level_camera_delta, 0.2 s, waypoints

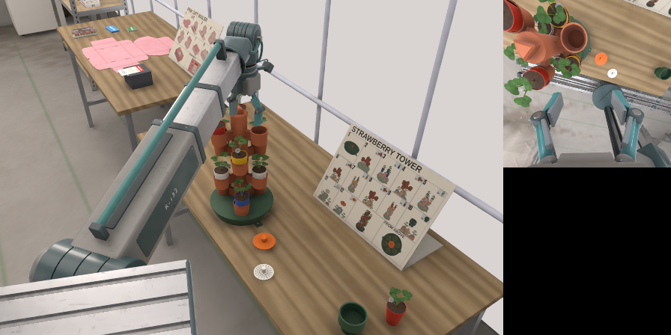R -26 598 1051, 0 100 0, 76 1 -65, 78. Base. Camera 1729, -1 59 81, 100 2 0

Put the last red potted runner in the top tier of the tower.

R549536456500505500500 B500500500
